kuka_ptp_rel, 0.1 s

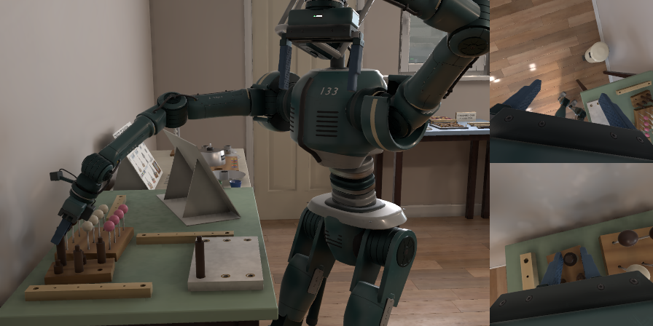R joints 89 25 -123 50 -102 51 -106, 692 -332 102, 43 -31 -85, -58 -81 0, 33. L joints 153 49 -125 84 -64 102 -129, 451 352 508, 20 8 -98, 42 -91 1, 110. Torso joints 437. Base. Camera 1102 1010 567, -59 -78 -21, -80 60 -2

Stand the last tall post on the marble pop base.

R: GRIP(15.5)
